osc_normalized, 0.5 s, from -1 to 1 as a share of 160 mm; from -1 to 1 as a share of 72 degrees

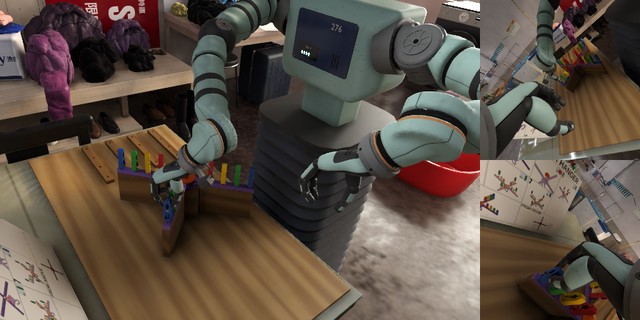R 542 37 172, -2 0 -100, 70 -71 -2, 4, tips 13 28 104, 13 50 104, 6 38 54. L 417 337 341, 0 -1 -100, -34 94 -1, 31, tips 12 -18 104, 18 -61 105, 4 -62 105. Base. Camera 831 577 703, -56 -62 -55, -78 62 9

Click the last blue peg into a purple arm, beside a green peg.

[0.001, 0.005, -0.039, -0.008, 0.007, 0.007, 1.00, 0.014, 0.128, -0.065, 0.021, -0.118, -0.065, 0.000, 0.000, -0.007, 0.000, 0.000, 0.000, 0.000, 0.000, 0.000, 0.23, 0.000, 0.000, 0.000, 0.000, 0.000, 0.000, 0.000, 0.000, 0.000, 0.000, 0.000, 0.000]
